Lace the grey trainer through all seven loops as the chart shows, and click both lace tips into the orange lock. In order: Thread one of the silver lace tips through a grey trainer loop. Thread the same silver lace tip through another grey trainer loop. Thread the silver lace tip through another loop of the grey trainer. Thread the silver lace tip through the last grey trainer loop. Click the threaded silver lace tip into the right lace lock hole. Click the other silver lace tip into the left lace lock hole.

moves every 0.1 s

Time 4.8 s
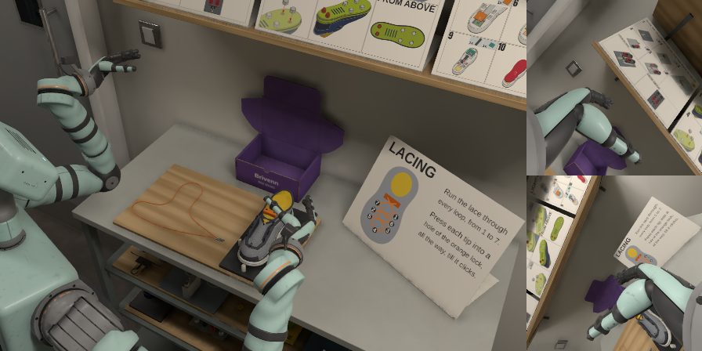C540 R514686444464483592583539540081t513490603i518589604m503590605e484740352 L421659538598490515514488402080t513510603i518411604m503410605e392734518

R498498500 L498499500
R498495500e500494496 L497496499
R497488499e498481489 L497489499e496492500
R497481498500500499500e497469485 L496481498e492485500
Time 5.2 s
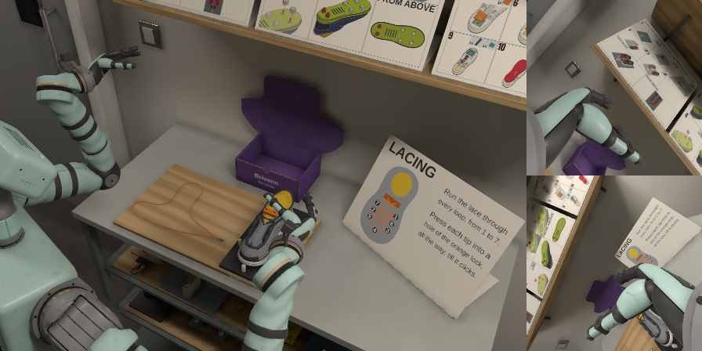C540 R514683444464483592583539540081t513490603i518589604m503590605e484736350 L421656538598490515514488402080t513510603i518411604m503410605e392731518

R496475498e497463485 L495475498500500499500e491480500
R497473499e498462488 L496473499e492478500
R499476500e498466492 L498476500e492479500
R499478501e498469493 L500478501e492481499
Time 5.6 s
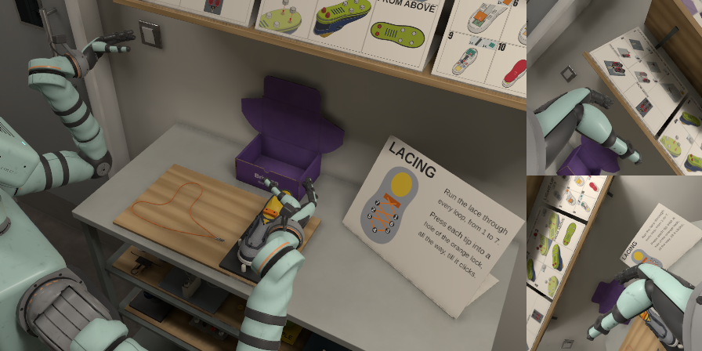C540 R513673444464483592583539540081t513490603i518589604m503590605e483720344 L420646537598489515513488402080t513510603i518411604m503410605e389721518

R499479502e498470494 L500480502e492482499
R499480501e498472495 L498480501e492483499
R499481500e497473494 L498481500e492484499
R499481500e497471494 L498482500e491484499
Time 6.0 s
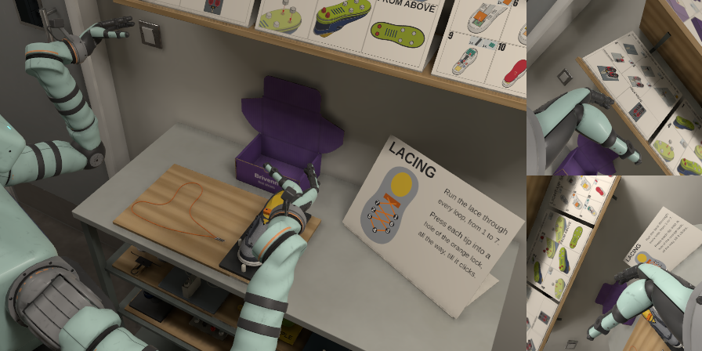C540 R513663444464482592583539540081t513490603i518589604m503590605e482707341 L421636538598489515513488402080t513510603i518411604m503410605e386713517

R499485500e496473494 L499486501e489488499
R499493501e497481494 L499493502500500501500e491495500
Re499491497
hold
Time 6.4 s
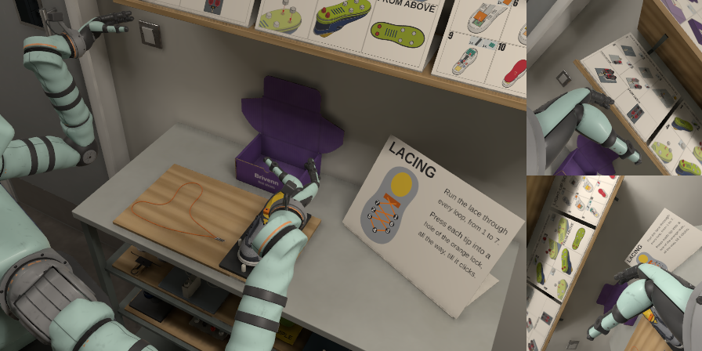C540 R513661444464483592583539540081t513490603i518589604m503590605e481698339 L421634538598490515514489402080t513510603i518411604m503410605e382710517

hold
hold
R497497499500500500500 L498498499
L501501498501501501500
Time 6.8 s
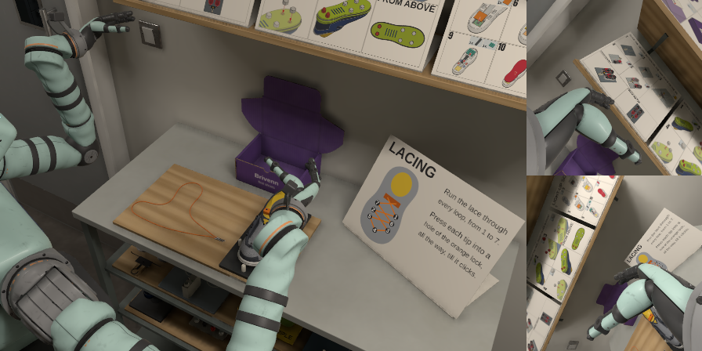C540 R514661444464483592583539540081t513490603i518589604m503590605e481698339 L421634538598490514513489402080t513510603i518411604m503410605e383710517

L512511497506503508500
L531529495512506518500
R499498501 L548556493517510528500e468524509
L557588491521515536500e455530511
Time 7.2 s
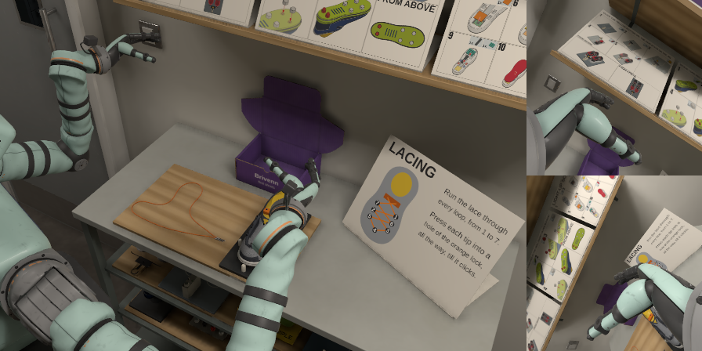C540 R514661444464483592583539540081t513490603i518589604m503590605e481698339 L439654535598521504502512401080t513510603i518411604m503410605e375716519

L553622488522521542500e445533508
R497497500500500500500 L536652485520525545500e438532504
L511668480516528543500e435527500
L484666476511528538500e438521497
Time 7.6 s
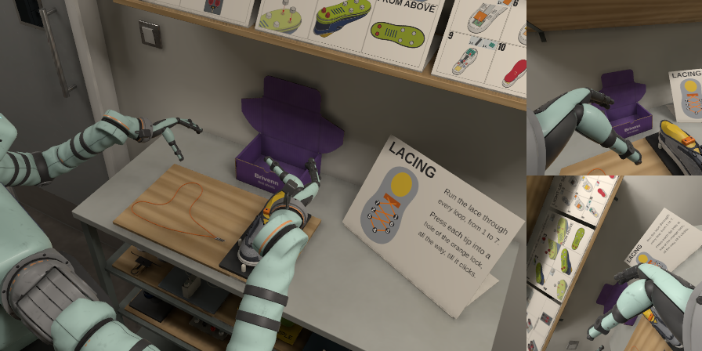C540 R514661445464483592583539540081t513490603i518589604m503590605e481698339 L450724527562577487453524415080t513510603i518411604m503410605e349730520

L465644475506525532500e446513495
L460609478503519524500e459506496
R499499500 L469567484501512514500
L485528492499506507500
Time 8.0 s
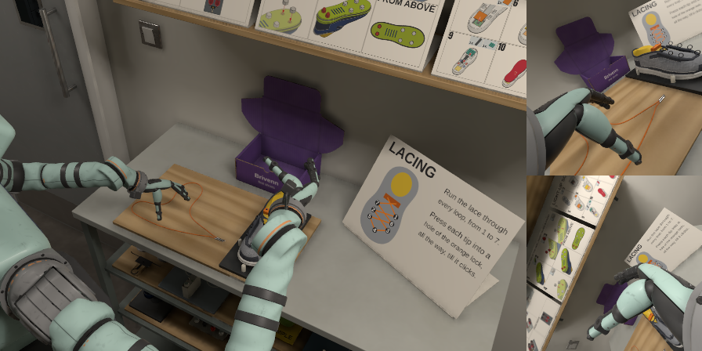C540 R513661445464483592583539540081t513490603i518589604m503590605e481698339 L435766519533592480429510430080t513510603i518411604m503410605e331735517

L496506498
hold
hold
hold
hold
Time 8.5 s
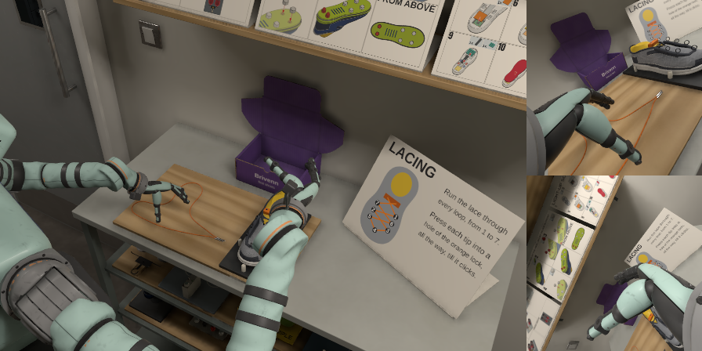C540 R514661445464483592583539540081t513490603i518589604m503590605e481698339 L435766519531592478428508431080t513510603i518411604m503410605e330734518

L498498500
L497497499
hold
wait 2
Lm500501500
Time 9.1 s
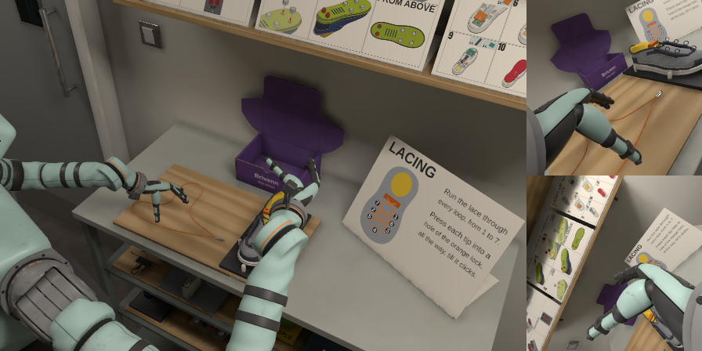C540 R514661445464483592583539540081t513490603i518589604m503590605e481698339 L435766518531592478428508431080t513510603i518411604m503410605e330734518

Li498500500m500516499
L499498500i497500500m500537488
Li496500500m501547468
Li497500500m502535463
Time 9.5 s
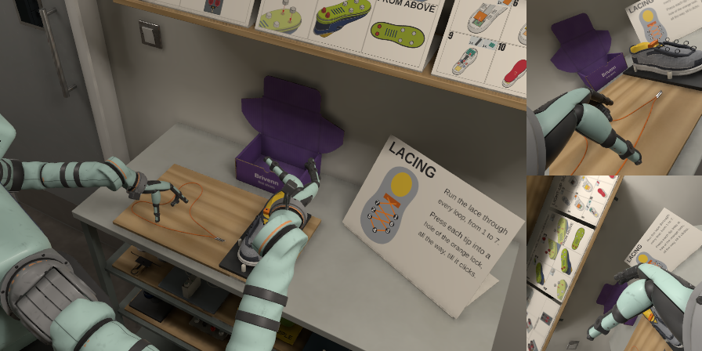C540 R514661445464483592583539540081t513490603i518589604m503590605e481698339 L435766518531592478428508431068t513510603i515411604m504448593e330734518

hold
Li499500500
Lm500502494
Lm500500496
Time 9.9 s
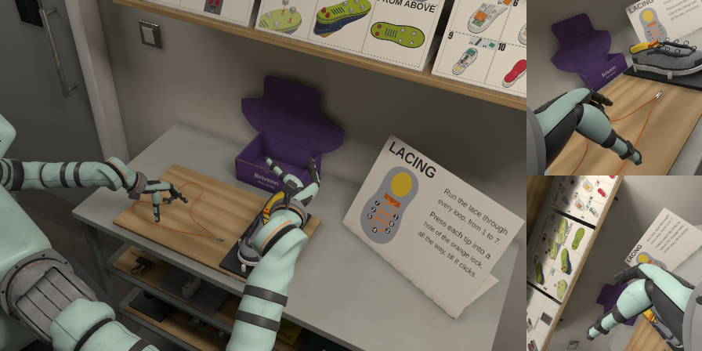C540 R514661445464483592583539540081t513490603i518589604m503590605e481698339 L435766518531592478428508431060t513511603i513411604m505464565e330734518

R498498500501500501500 Lm500500497
R496498502503499505500e501502503
R494497506507497512500e501503503
R493496510512494520500e502506506
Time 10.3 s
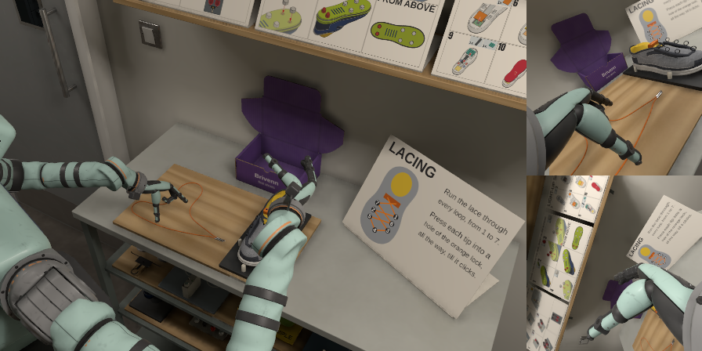C540 R512660446464470589575547546081t513490603i518589604m503590605e481699339 L435766518531592478428508431060t513511603i513411604m505464563e330734518

R492496512516492529500e502509508
R493497514519491539500e502512510
R496499515522490548500e502515512
R501503516523489556500e502517515
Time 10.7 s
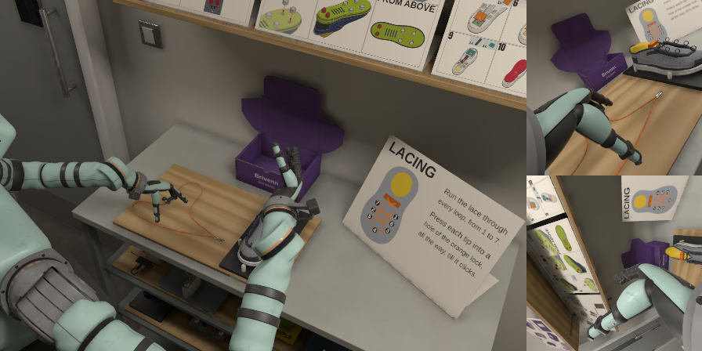C540 R511659452487428569528564572081t513490603i518589604m503590605e482704344 L435766518531592478428508431060t513511603i513411604m505464563e330734518

R507511518524488563500e502517517
R512522521523488570500
R515536524522488577500
R513551528520490581500
